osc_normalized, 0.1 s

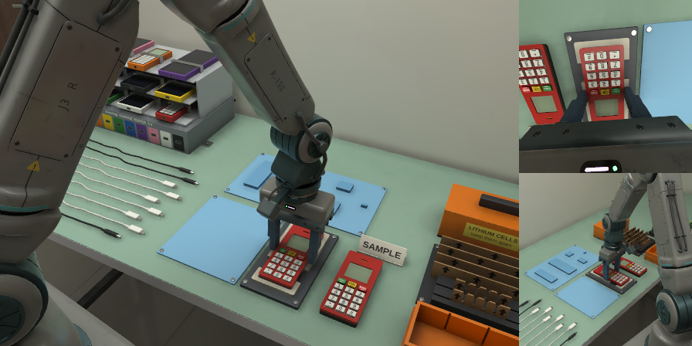R 461 -147 31, -1 0 -100, -13 99 0, 59. Base. Camera -50 -434 588, 67 47 -57, 58 -82 0

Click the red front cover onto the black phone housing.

[-0.001, 0.001, -0.005, 0.000, 0.000, 0.000, 0.10, 0.000, 0.000, 0.000]
